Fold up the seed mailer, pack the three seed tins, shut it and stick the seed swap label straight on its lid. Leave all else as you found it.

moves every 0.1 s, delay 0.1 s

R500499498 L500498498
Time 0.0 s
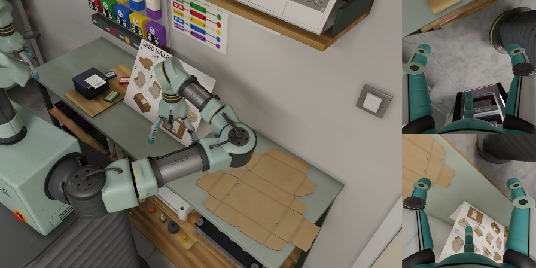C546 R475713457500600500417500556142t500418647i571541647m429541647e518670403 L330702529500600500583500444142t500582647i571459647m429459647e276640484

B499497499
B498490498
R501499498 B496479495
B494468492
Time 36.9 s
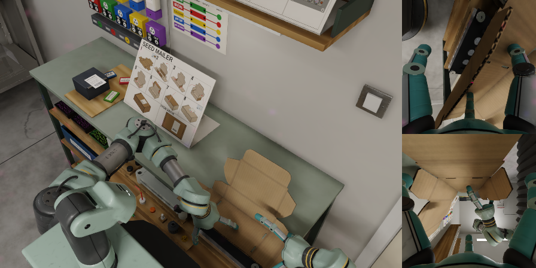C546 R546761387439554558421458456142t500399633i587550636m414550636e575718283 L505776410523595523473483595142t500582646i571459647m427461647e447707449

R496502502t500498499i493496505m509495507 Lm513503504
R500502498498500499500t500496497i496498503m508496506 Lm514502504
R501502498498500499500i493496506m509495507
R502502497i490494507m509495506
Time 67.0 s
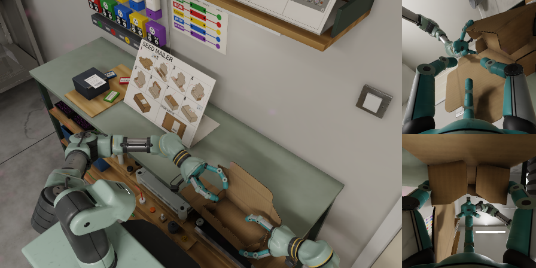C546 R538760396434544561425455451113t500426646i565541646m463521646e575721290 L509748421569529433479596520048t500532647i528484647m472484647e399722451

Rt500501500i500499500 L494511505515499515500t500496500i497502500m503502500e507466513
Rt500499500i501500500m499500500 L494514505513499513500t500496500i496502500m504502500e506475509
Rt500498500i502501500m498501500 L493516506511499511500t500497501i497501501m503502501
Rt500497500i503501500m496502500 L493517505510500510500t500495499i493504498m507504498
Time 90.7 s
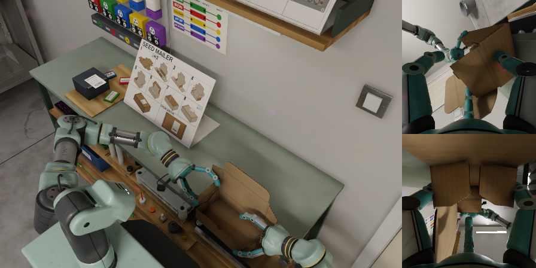C546 R534761397435543562425455452117t500433646i568546645m456525647e574721291 L498750422568532434477595522094t500557647i546473647m453472647e391712453

Rt500507501i496489503m498502500 L499507510490501490500t500473496i473516493m528517493
Rt500513501i493485504m505498500 L501507506495500494500t500473494i477513492m524516492
Rt500519501i486479505m514492499 L504508503499500499500t500484496i488508495m513509495
Rt500528499i475472505m524486495 L506507501505500504500t500496500i501500501m500502501
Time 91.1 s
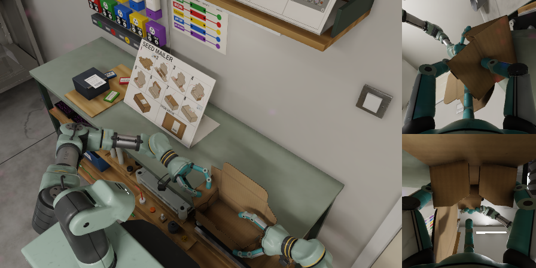C546 R534761397434544561425455452117t500433646i567545645m456526647e574721292 L498752425569520431486598514028t500529643i515490640m484489640e392717452

Ri475471505m520488496 L508506499508500508500t500505503i513493506m487495506
Rt500524500i483474505m506496499 L509506497512500512500t500510504i518490507m482492507
Rt499518501i490479505m491505503 L508506497514500514500t500506503i511494505m487494505
Rt499514501i493484504m485509503 L508506497515500515500t500504502m492496503
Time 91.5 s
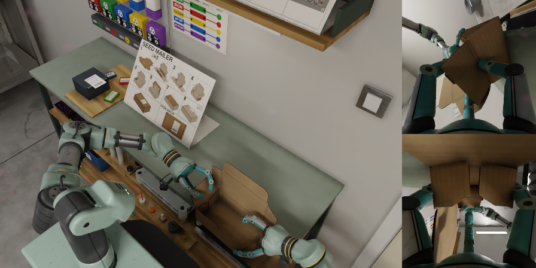C546 R534761397435544562425455452101t500434646i566545645m474515644e574721291 L500755425567532433477595523047t500533646i527484645m473484646e395712454

Rt500508501i494493503m493504501 L507506498515499515500t500497501i497502501m498499501
Rt500502500i498497501m506497498 L506506499514499514500t500496500
Rt500499500i500500501m510494497 L505507500513499512500t500495500i496503500m501501499
Rt500498500i502500500m506496498 L503508500511500511500t500501500i496503500
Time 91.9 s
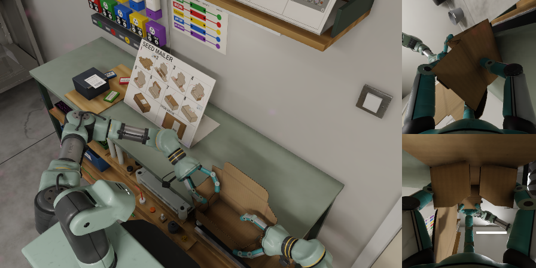C546 R534761397435544562425455452108t500432646i567547645m468519645e574721291 L502757425560553440463585537049t500531647i527484647m469482647e400703456

Rt500498500i503500500m501500499 L502508499511500511500t500501500i499502500
Rt500497500i504500500m495503500 L502506497512501513500t500495498i493505497m508505498
Rt500489500i511502495m479512502 L503503495514500514500t500493498
Rt500486500i516504491m467519503 L504501494516500516500
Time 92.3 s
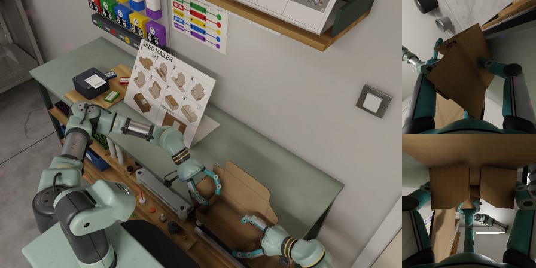C546 R533762397434544561425455452112t500428646i571549644m471517644e574722291 L502760426554565446454576546044t500530646i524486646m472483646e404698458

Rt500489499i515503490m470517502 L504501494517500516500t500495499i497502499m503502499
Rt500496499i512500492m478513499 L504501495517500517500i498501500m502501500
Ri507498496 L503502496517500517500t500497500i498501500m502501500
Rt500507502i500497500m494503499 L503502496517500517500t500497500i498501500m502502500
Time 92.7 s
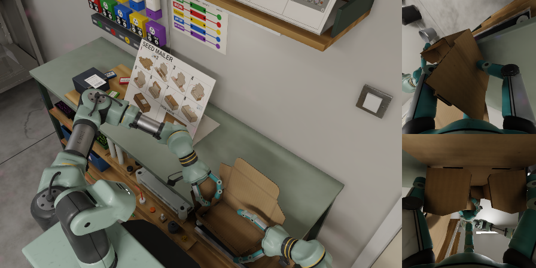C546 R534762397434544562425455452142t500414645i588552634m437537647e574722291 L503762425541581459442558557031t500524645i518490644m478487645e415686458

Rt500511503i496499502m505497501 L503503496518500517500t500496499i496502499m504502499
Rt500519505i485493509m519489504 L502504496518500517500t500494499i495503499m505503499
Rt500524505i475487513m531482504 L501503497514500513500t500494498i494503498m505503498
Rt500522504i472483513m530483502 L500502498t500504502i507496503m497498502
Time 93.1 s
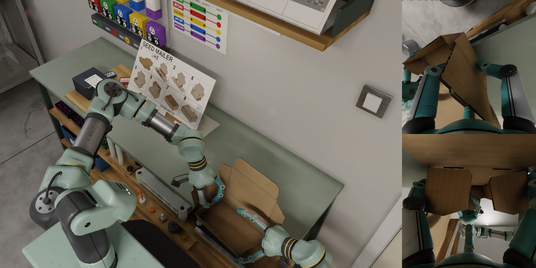C546 R534762397434544562425455452142t500424647i586549635m439535648e574722291 L504763424524594475433535566023t500521645i515492643m482489644e430675455

Ri476486510m520488500 Lt500507503m495497503
Rt500516500i478484508m514492497 Lt500507503
Rt500524496i478482510m509495494
Rt500518496i488486508m497502496 Lt500501500
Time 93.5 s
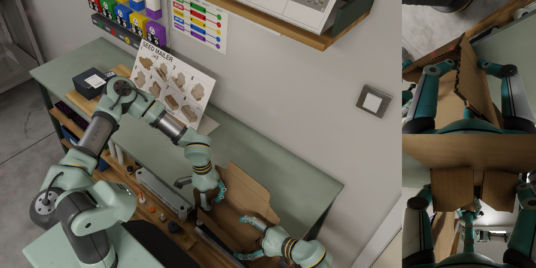C546 R534762396434544561425455451109t500434650i572546642m469518650e574722291 L504764424518597482431525568033t500527647i520488646m479488646e435671453

Rt500514498i492488507m488507499 L499500499503500502500
Rt500510499i492492505m489507501 L499502499506500506500t500498499
Rt500504501i495495503m501500501 L500503499509500509500t500497499e526494490
R499499499t500499501i498500500m509495499 L500504498510500510500t500496499e527498490
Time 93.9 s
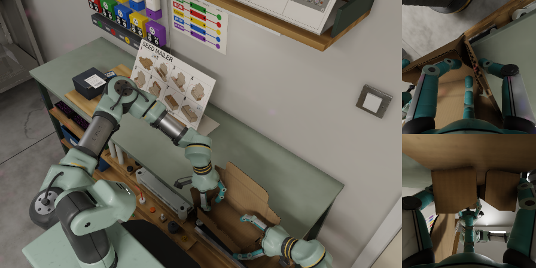C546 R534762397434544561425455451115t500436647i576548642m463521647e574722291 L504764424516597485431522569036t500529648i522488646m479488646e437671453

Rt500498501i499500499m508495499 L499506500511500510500e529502489
Rt500498501i501501499m503498500 L497510501511500510500t500497499e527506490
Rt500497500i502501498m498501500 L496509502509500508500e521506492
Rt500493500i509502494m487507500 L496506502505500505500
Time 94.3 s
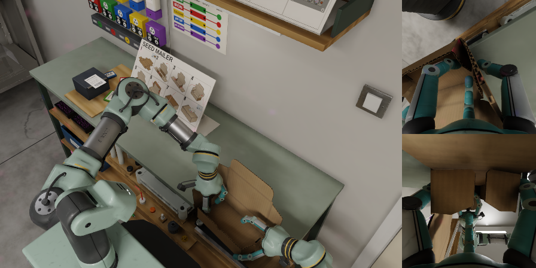C546 R534762396434543562425455451114t500431648i577550640m470518646e574722291 L504767425503600497429504571033t500525646i522488646m479488646e447670449

Rt500492499i511502493m480511500 Lt500499500
Rt500493499i511501493m476514500 Lt500497500i498501500m502501500
Rt500496499i506500497m476514500 Lt500496500i496502500m504502500
Rt500498499i501499500 L499499499t500496500
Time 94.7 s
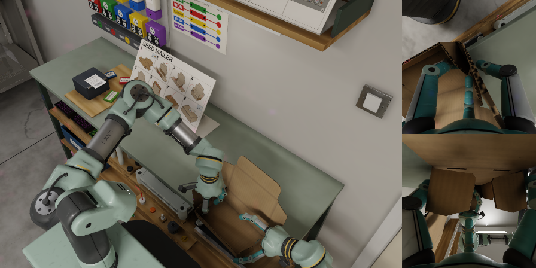C546 R534762396434543562425455452140t500423647i587552634m452528647e574722291 L503768425500600500429500571032t500523646i521488646m479488646e448671448

Rt500505500i495496505 Lt500496500i496502500m504502500
Rt500504500i489494508 Lt500496500i496502500m504503500
Rt500503501i499499501m503498501 Lt500496500i496502500m504503500
Rt500510503i492496505m515492503 Lt500501500i496502500m504503500
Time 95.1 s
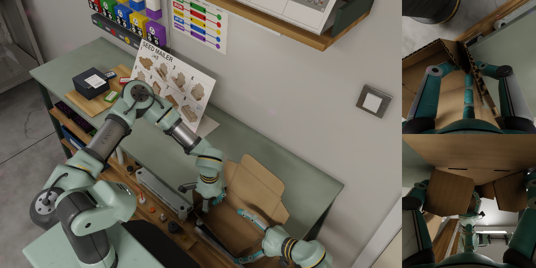C546 R534762396434543561425455452142t500424646i587550636m436537647e574722291 L503768425500600500429500571022t500519647i517490646m483490647e448671448

Rt500520504i482490509m526485502 Li496502500m504502500
Rt500524503i474485512m531482500 Li496503500m505502500
Ri476485511 Li496503500m505502500
Rt500520498i474482511m516491496 Li496503500m505503500
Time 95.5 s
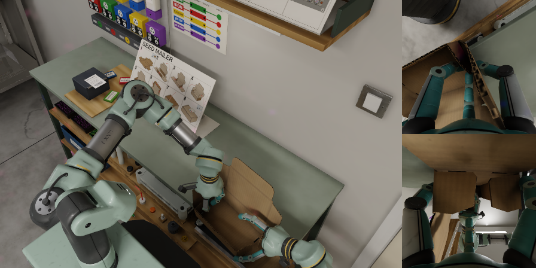C546 R534762396434544561425455451114t500438650i578548640m464521649e574722291 L503768425500600500429500571016t500521647i512493647m489493647e448671448

Rt500515497i482485509m503498497 Li496502500m505503500
Rt500508498i489489507m492504499 Li495502500m505503500
Rt500504499i494491505m485508501 Li495502500
Rt500502499i496493504m485509501 Lt500496499i497502499m503502498
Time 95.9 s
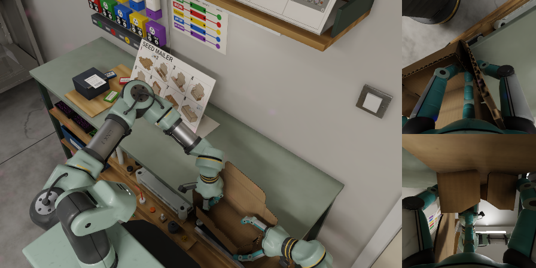C546 R534762396434544561425455451107t500441648i577549640m470517646e574722291 L503768425500600500429500571010t500522647i508496647m493496647e448671448

Rt500501500i497494504m488507501 Lt500488495i488507491m513508490
Rt500501500i497495503m492505500 Lt500480490i479512483m522513482
Rt500499500i497496503m494504500 Lt500478488i475513479m526514478
Ri497497502m496503500 Lt500483491i476511481m525512480
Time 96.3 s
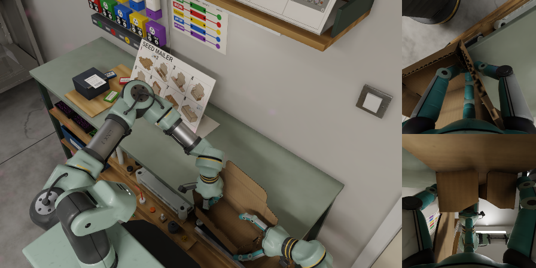C546 R534762396434543561425455451123t500438647i579548641m454527647e574722291 L503768425500600500429500571002t500516645i506499645m495499645e448671448

Ri498497502m496502500 Li477510483m524512482
Rt500501500 Lt500489495i483507489m518508488
Rt500501500
hold
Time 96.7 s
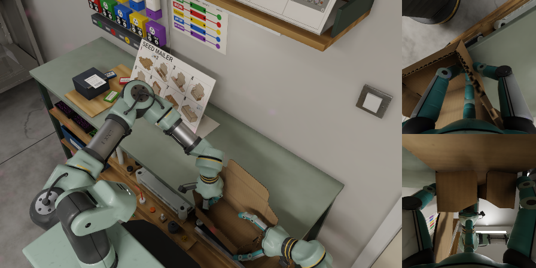C546 R534762396434543561425455451127t500436647i580548641m450529647e574722291 L503769425500600500429500571001t500516645i506499645m495499645e448671448

Rt500501500
Ri498498501m499501499
Rt500501500 L499500500
L499503500
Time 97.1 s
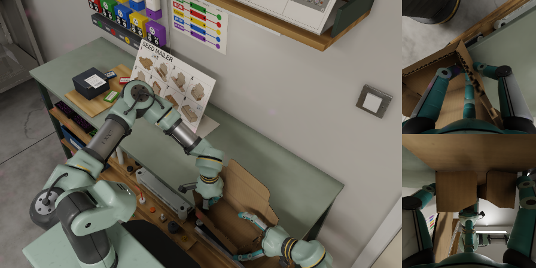C546 R534762396434543561425455451128t500436647i580547641m449529647e574722291 L503768425500600500429500571002t500516645i506499645m495499645e448671448

L499505500
L498507499t500487494i481508487m520509486e501512502
L498507499t500486493i479510485m522511484e501513502
Lt500484491i477511482m524512481
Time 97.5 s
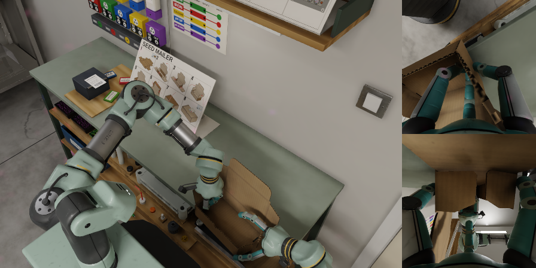C546 R534762396434543561425455452129t500435647i580547641m448530646e574722291 L503769425500600500429500571001t500516645i506499645m495499645e448672449

Lt500483491i476511481m525512480
hold
hold
Rt500501500 L498503499i477511482m524512481
Rt500501500i500499500 L498501499t500485492i478510483m523511482
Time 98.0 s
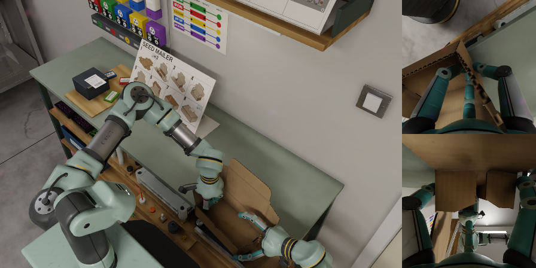C546 R534762396434543561425455452129t500435647i580547640m448530646e574722291 L503769425500600501429500571001t500515645i506500645m496499645e448673449

Rt500499500i501501499m499501500 L498500499i478510484m522511483
R499498500t500497500i502501498m497502500 Lt500486493i479509485m522511484
R499497500t500496500i503502497m496502500 L498501499500498500500m521510484
R499495500t500492501i505502496m492504500 L497501498500497500500
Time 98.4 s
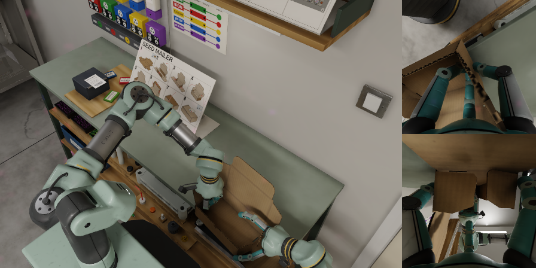C546 R534762397434543562425455452132t500433647i581549639m447531646e574722291 L503769425500600500429500571001t500516645i506499645m495499645e448673449

R499493500t500489501i505502496m485509500 L496501497500495500500i480509486m521510485
R499493500t500489500i502500499m484509500 L496501497500495500500
R499493501t500493499i498498502 L496501497499494500500t500487493
R499493501500499500500i496497504 L496501497499494500500
